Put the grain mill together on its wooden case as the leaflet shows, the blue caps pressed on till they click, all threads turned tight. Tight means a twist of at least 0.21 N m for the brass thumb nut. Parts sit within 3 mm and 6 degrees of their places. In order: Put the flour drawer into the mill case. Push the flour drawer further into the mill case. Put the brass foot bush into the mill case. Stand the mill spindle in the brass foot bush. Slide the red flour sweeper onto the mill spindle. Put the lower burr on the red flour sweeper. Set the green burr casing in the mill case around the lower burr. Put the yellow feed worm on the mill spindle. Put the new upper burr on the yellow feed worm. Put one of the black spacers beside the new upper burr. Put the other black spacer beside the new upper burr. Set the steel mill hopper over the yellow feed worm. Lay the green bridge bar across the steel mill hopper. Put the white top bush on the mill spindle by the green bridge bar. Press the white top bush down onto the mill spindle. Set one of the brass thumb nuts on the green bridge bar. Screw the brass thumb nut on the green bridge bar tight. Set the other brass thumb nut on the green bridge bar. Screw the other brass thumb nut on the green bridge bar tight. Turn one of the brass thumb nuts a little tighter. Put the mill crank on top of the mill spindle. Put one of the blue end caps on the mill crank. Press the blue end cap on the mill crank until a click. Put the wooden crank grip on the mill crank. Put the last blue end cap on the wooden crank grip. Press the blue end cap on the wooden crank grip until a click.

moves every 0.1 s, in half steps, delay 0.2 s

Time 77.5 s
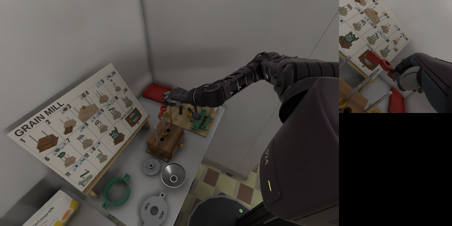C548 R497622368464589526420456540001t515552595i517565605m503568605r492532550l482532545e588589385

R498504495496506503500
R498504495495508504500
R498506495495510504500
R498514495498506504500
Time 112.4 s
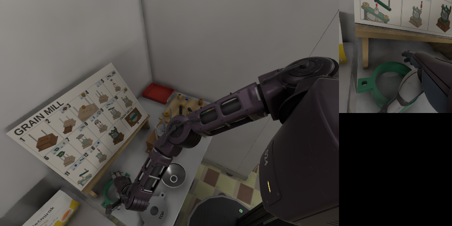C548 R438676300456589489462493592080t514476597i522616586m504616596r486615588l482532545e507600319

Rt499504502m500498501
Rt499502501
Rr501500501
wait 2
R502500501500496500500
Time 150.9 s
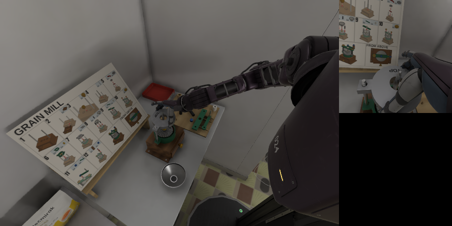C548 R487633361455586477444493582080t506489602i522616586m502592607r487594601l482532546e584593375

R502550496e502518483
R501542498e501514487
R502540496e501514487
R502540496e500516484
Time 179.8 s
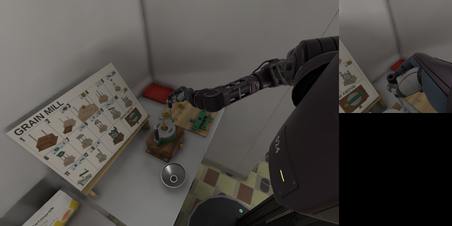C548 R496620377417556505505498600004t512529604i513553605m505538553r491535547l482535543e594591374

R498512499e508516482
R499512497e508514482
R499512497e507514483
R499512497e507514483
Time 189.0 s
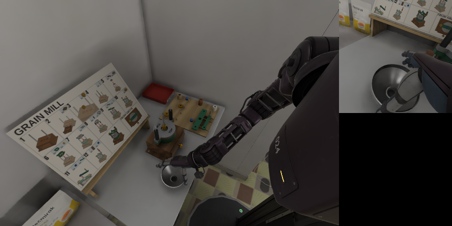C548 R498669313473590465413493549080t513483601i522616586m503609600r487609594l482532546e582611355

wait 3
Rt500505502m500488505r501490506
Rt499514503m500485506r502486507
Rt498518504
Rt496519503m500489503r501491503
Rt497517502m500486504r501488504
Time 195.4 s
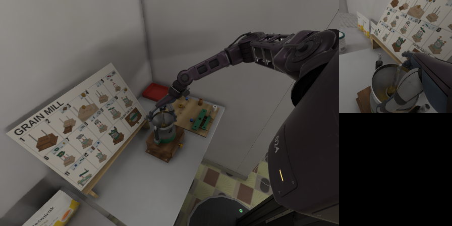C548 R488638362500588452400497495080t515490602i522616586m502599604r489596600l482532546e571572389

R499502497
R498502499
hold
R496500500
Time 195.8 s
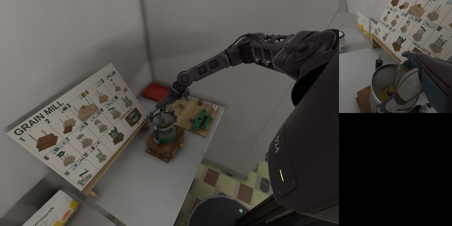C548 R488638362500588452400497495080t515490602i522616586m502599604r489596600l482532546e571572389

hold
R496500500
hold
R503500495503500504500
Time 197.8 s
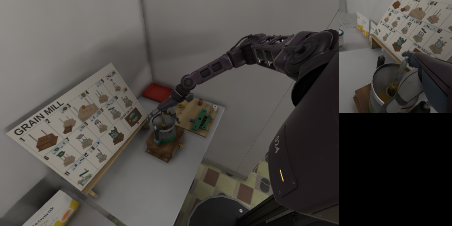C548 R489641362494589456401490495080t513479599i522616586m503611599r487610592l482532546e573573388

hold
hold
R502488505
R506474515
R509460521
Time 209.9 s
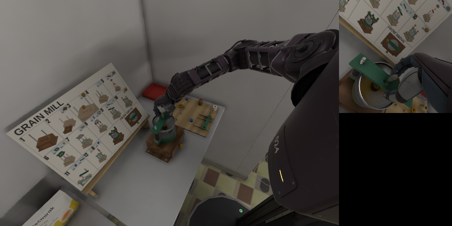C548 R489632365507600494414509550038t512514604i520565605m505565605r492534550l482534545e568576387

R604484593508524507500r500500502
R609514585506526506500r500500502l500500501
R608540573504526505500l500500501
R608562566504522502500r500500502
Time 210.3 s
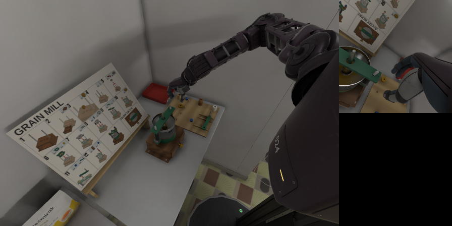C548 R506623384502600498422503562038t512514604i520565605m505565605r492534553l482533548e584555392

R608576561504518502500
R604584555502514501500
R602590551500514500500
R598594549501512498500
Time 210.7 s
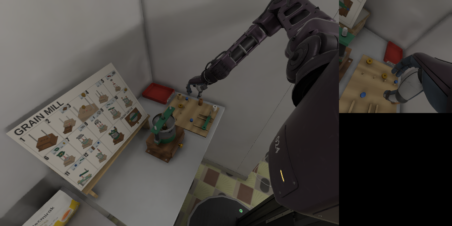C548 R524632397499600500431499572038t512514604i520565605m505565605r492534555l482533549e590542392

R595596548501508498500
R590596547501506498500
R583592543500506500500
R561578531
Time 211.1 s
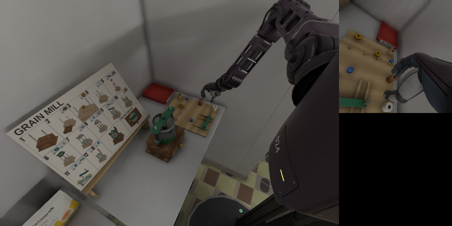C548 R547652409499600501437499578038t512514604i520565605m505565605r492534555l482533549e591548392

R537562516501502498500
R513534505501502498500
hold
hold
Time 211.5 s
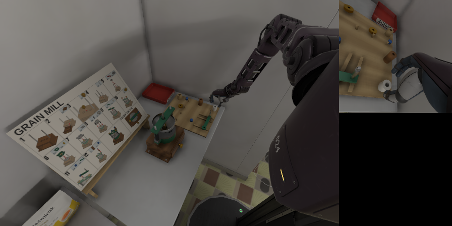C548 R560668416500600500439500579038t512514604i520565605m505565605r492534555l482533549e591560390

hold
hold
hold
R496498500
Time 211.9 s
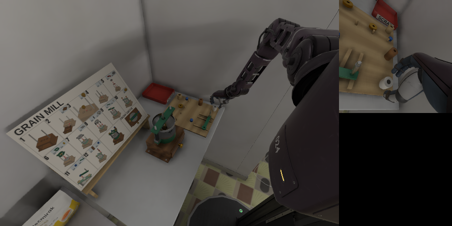C548 R560670416500600500440500580038t512514604i520565605m505565605r492534555l482533549e591562389

hold
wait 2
R496512500500498500500
R496524500
R496528500
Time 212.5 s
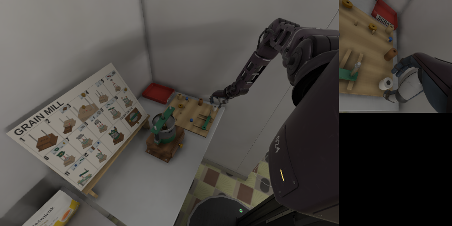C548 R560670416500600500440500580038t512514604i520565605m505565605r492534555l482533549e591562389

R496522498
hold
hold
R498500499
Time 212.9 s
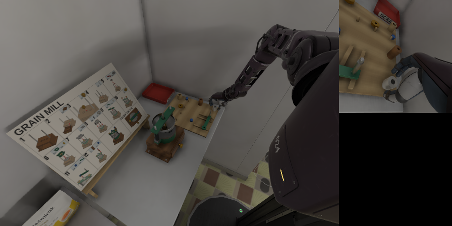C548 R559674416500600500439500579038t512514604i520565605m505565605r492534555l482533549e591567388

hold
hold
R499498497t500505500i500495500m500495500l501499501
hold
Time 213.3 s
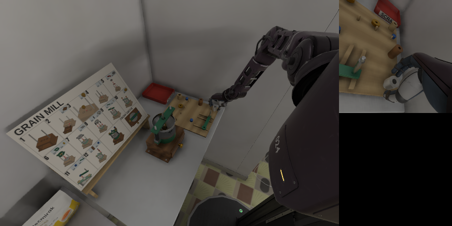C548 R559675416500600500439500579038t512514604i520565605m505565605r492534555l482533549e590568388

Ri500495500m500495500
Rt500504500i500495500m500495500
Rt500504500i500495500m500495500
Ri500495500m500495500
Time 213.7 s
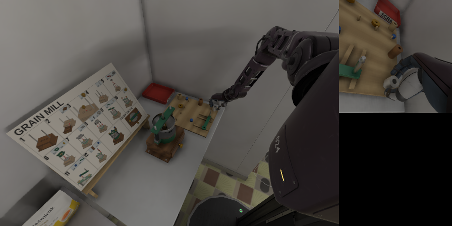C548 R559675416500600500439500579029t512518604i520559605m505560605r492534556l482532550e590568388

Rt500504500i500495500m500495500
Rt500504500i500495500m500495500
Rt500499500i500495500m500495500
Rt500503499i500499499m500498499
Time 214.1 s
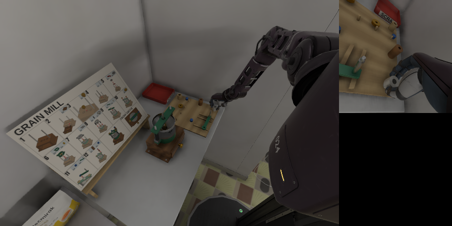C548 R559675416500600500439500579019t513522604i520554606m505554606r492534556l482532550e590568388

Rt501509498i500498499m500498498r500500498l500500499
Rt501515496i499497498m500497497l500500498
R496490498t501513497i499495499m500495498r500500497
R491472495500498500500i499494498m499493498l501500498
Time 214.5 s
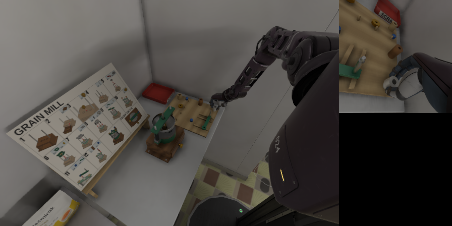C548 R559675416500600500439500579018t513522604i520552605m505553605r492534555l482533550e590568388

R474448486503496499500r500500498l501500498
R452428471504494497500r500500498
R430414457505492498500m500494498r500500498l500500498
R416404449505488498500
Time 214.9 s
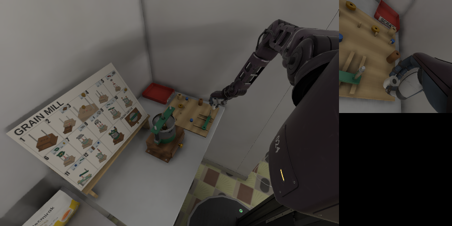C548 R556668415500600501438499578016t513523604i520552605m505552605r492534552l483533547e591563389

R411402446505486498500r500500498l500500498
R409400445505486498500
R409402445504486497500
R410404444504486497500r500501498l500501499
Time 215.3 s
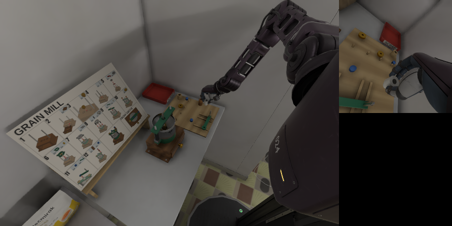C548 R540650405501600505432497573016t513523604i520552605m505553605r492534550l482533545e590550391

R408404443503486499500
R410406439500486500500
R409408437496484503500
R409410434495484504500
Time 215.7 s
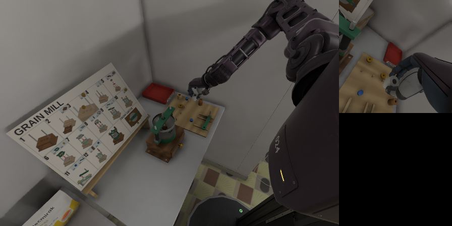C548 R523631395502600508426496567016t513523604i520552605m505552605r492535548l482534544e590545392

R410418430492482507500
R408424422486478508500r499501499l500501499
R408446413485472506500e442556502
R411480405490464501500
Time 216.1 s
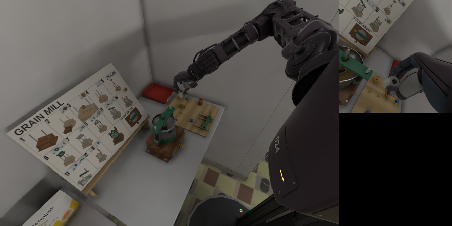C548 R505614381498600504419497558016t513523604i520552605m505552605r492535548l482534544e586550393

R426512418499464497500
R453538444503474495500
R479538472505486496500
R497524489
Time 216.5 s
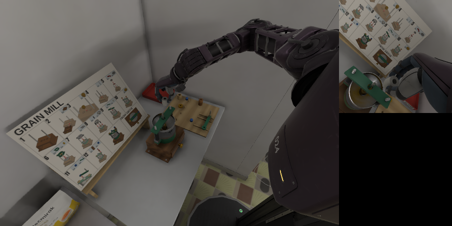C548 R491610366498600498409499541016t513523604i520552605m505552605r491536547l482535543e572563392

R502506496502498501500
hold
hold
hold
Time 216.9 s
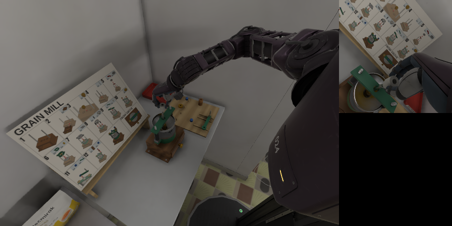C548 R488615363500600500406500535016t513523604i520552605m505552605r491536547l482535543e568568390

hold
R501500498
hold
R501500498
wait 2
R497504496503500499500
R495510497505500498500
R495514497
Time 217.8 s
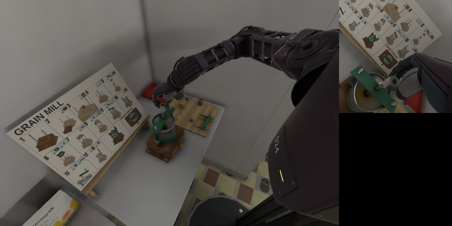C548 R488615363500600500406500535016t513523604i520552605m505552605r491536547l482535543e569568390

R496518498
R499520497
R501522498
R502522496
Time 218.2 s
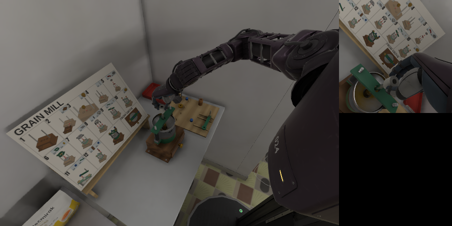C548 R488619363500600502406499535016t513523604i520552605m505552605r491536547l482535543e567570390

R502522496
R500524496t500512497i499495499m500494497
R502526496
R502524496
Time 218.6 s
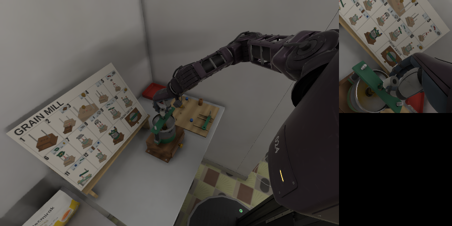C548 R488623363500600502406499535016t513523604i520552605m505553605r491536547l482535543e568571389

R503520499
R501518498
R501514498
hold
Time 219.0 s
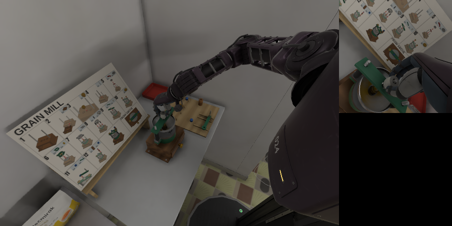C548 R488628363500600502406499535016t512523604i520552605m505553605r491536547l482535543e568573388

R501504498
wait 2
R501498498497500501500
R503494499495500502500
R501494498
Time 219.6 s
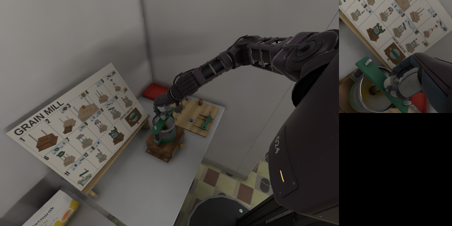C548 R488629363500600502406499535016t512524604i520552605m505553605r491536547l482535543e568574388

R497496496
R497500496
R499502497
R501504498
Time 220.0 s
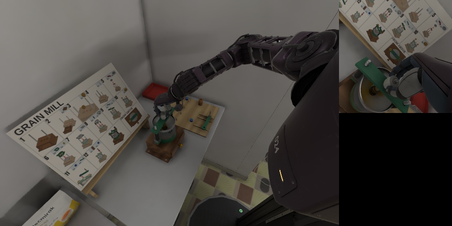C548 R488628363499600500406499535016t512524604i520552605m505553605r491536547l482535543e569573388

R501504498
R501504498
R501504498
hold
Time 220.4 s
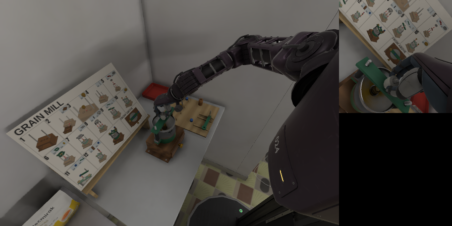C548 R488629363499600500406499535016t512523604i520552605m505553605r491536547l482535543e569574388

Ri499494498m500494498
hold
hold
R501500498t500506499i499497499m500497499
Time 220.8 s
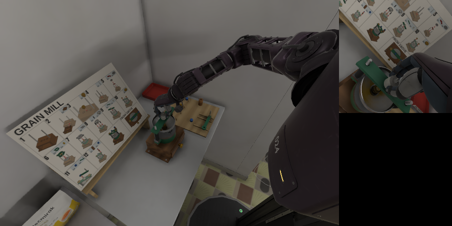C548 R488629363499600500406499535016t512523604i520552605m505553605r491536547l482535543e569574388

R499502497t501500500i500501500m500499500
R499500497t500498500i500502500m500502500
Rt500496500i500504500m500504500
R501496498t500496500i500504500m500505500
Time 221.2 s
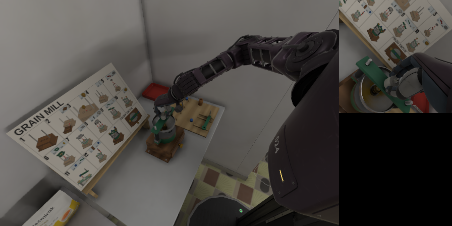C548 R488629363499600500406499535017t512523604i520552605m505553605r491536547l482535543e569574388

R501496498t500498500i500505500m500504500
R498492499498500495500r500499504l501498502
R498488499496500486500r500499503l500499504
R496482500493500480500m500501500r500499506
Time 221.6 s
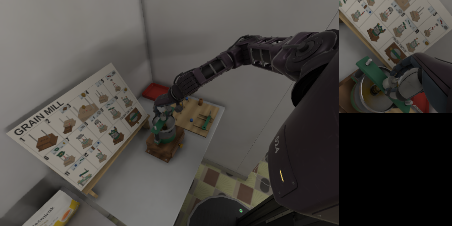C548 R488629363499600500406499535026t512519604i520557605m505558605r491536547l482535543e569574388

R496480500492500477500l500500502
R496480498493500480500r500499504l500500501
R499484497495500484500r500500502l500500501
Rl500500502
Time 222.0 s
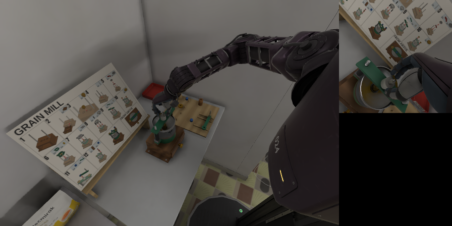C548 R488626363511599496407512535028t512519604i520559605m505559605r491534553l482533547e565573388

Rr500500501
hold
Rl501500501
hold
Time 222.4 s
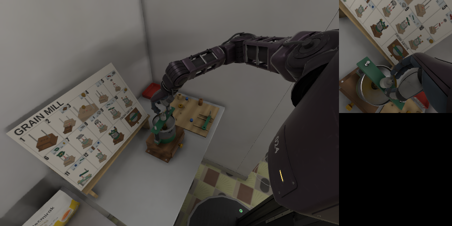C548 R488624363518598493408519534028t512519604i520559605m505560605r491534555l482533549e563572388

Rt500505500i500495500m500495500l501500501
hold
Rt500505500i500495500m500494500
Rt500504500i500495500m500494500
Rt500504500i500495500m500494500
Rt500504500i500494500m500494500
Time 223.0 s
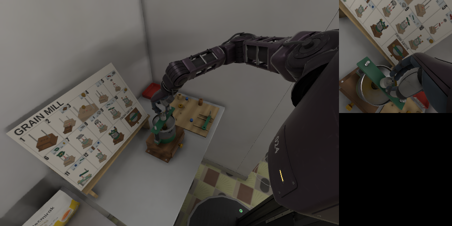C548 R488624363518598494408519534019t512523604i520555605m505555606r491534555l482533550e563572388

Rt500504500i500494500m500494500
Rt500504500i500494500m500494500
Rt500505500i500494500m500494500
Rt500505500i500495500
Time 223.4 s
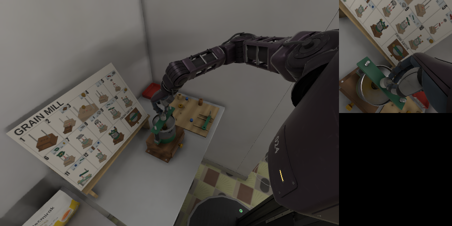C548 R488624363518598494408519534009t513527604i520549606m505548606r491534555l482533550e563572388

R499504497t500505500
R499510497t500502499i499497499m500498499
R499518497t501506498i498496499m500497498r500500498l500500499
R499522497l500500498
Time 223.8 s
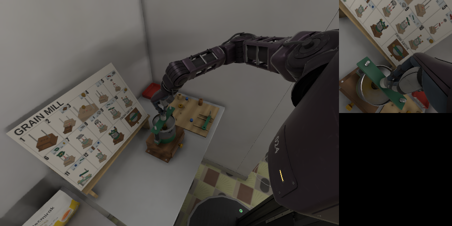C548 R488624363518598494408519534000t513532605i521543606m505542606r491534556l482533550e563572388

R501526498t501507498i499496499m500499500r500500497
R501532498l500500498
R500536500r500500498l500500498
R501540498r500500498
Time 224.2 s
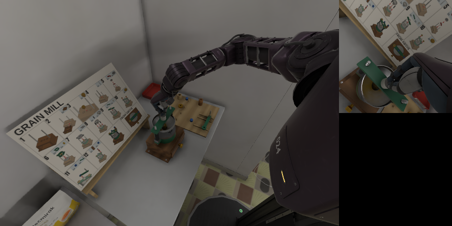C548 R488626363517598494408518534000t512532605i520542606m505536602r491534554l482533548e562573388

R503542499
Rr500501498l500501499
hold
hold
